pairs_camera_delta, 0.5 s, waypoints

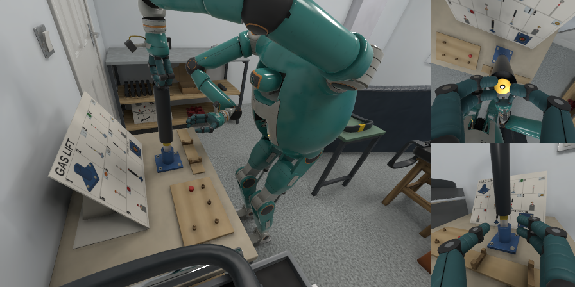R -88 -67 803, -76 33 -56, -65 -49 59, 45, tips 0 -31 145, 12 31 147, -12 31 147. L -173 -183 615, -8 79 60, -58 -53 62, 17, tips 0 18 129, 12 -16 130, -12 -16 130. Base. Camera 559, 7 -80 -60

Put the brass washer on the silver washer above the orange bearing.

R: position x=+0 y=+0 z=+0 grip=+1 thumb thumb_x=+0 thumb_y=+0 thumb_z=+0 index index_x=+0 index_y=+0 index_z=+0 middle middle_x=+0 middle_y=+0 middle_z=+0 | L: position x=+2 y=-1 z=+0 rotation rx=-0.1 ry=+0.1 rz=-0.1 grip=-15 thumb thumb_x=+0 thumb_y=-3 thumb_z=-1 index index_x=+0 index_y=+1 index_z=+0 middle middle_x=+0 middle_y=+3 middle_z=+0
